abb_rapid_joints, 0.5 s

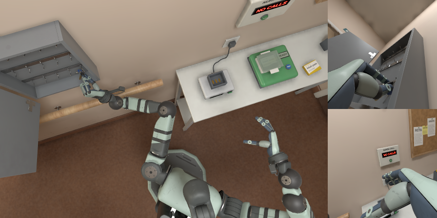R joints 152 50 95 105 54 -21 21, 394 -60 468, 8 89 -45, 99 -2 15, 81, tips 13 -10 103, 18 89 104, 3 90 105, -11 90 102. L joints 109 7 -75 108 71 23 163, 293 651 410, 49 75 44, 73 -7 -68, 0, tips 14 -29 104, 14 -42 105, 5 -38 54, -8 -36 48. Torso joints 663. Camera 180 194 1281, 16 10 -98, 46 -89 -1
T_ROB_R: MoveAbsJ [152.2,50.5,94.6,105.4,53.6,-21.1,21.2], vmax, fine, tool0;
T_ROB_R: g_MoveTo 80.6;
T_ROB_R: Set_thumb [12.5,-10.3,103.3];
T_ROB_R: Set_index [17.8,89.0,104.3];
T_ROB_R: Set_middle [3.3,89.6,105.3];
T_ROB_R: Set_ring [-10.6,89.9,102.2];
T_ROB_L: MoveAbsJ [109.0,7.0,-75.1,108.4,71.3,23.0,162.8], vmax, fine, tool0;
T_ROB_L: g_MoveTo 0.0;
T_ROB_L: Set_thumb [13.6,-29.5,104.1];
T_ROB_L: Set_index [14.2,-42.2,105.2];
T_ROB_L: Set_middle [5.4,-37.9,53.6];
T_ROB_L: Set_ring [-8.3,-35.7,47.6];
Set_torso [663.4];

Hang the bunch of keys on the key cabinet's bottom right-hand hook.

T_ROB_L: g_MoveTo 15.9;
T_ROB_L: Set_thumb [12.6,-17.0,104.3];
T_ROB_L: Set_index [12.1,-58.3,104.5];
T_ROB_L: Set_middle [5.4,-36.9,58.6];
T_ROB_L: Set_ring [-8.3,-34.7,51.6];
